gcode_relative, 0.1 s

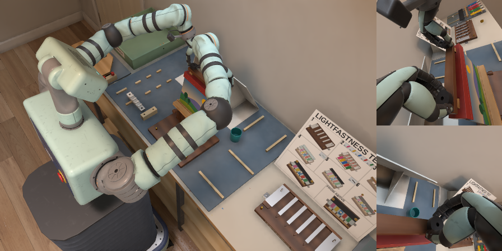R 553 -72 320, -23 0 -97, 79 -58 -19, 22, tips 13 22 104, 18 56 105, 4 57 105. L 551 78 324, -22 1 -98, -55 83 13, 21, tips 14 -22 104, 18 -57 106, 3 -56 105. Base. Camera -46 -626 1192, 37 45 -81, 78 -62 1

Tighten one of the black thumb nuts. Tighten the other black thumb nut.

T1 G91 G1 X0.5 Y0.2 Z-0.2 A-2.0 B0.0 C-9.7 S6.8
T1 M100 (thumb) 0.1 3.0 -1.0
T1 M100 (index) -0.4 -1.5 -0.2
T2 G91 G1 X0.0 Y0.0 Z0.0 A-2.2 B-0.3 C-9.2 S7.2
T2 M100 (thumb) -1.0 4.0 1.0
T2 M100 (index) -0.1 -2.0 1.0
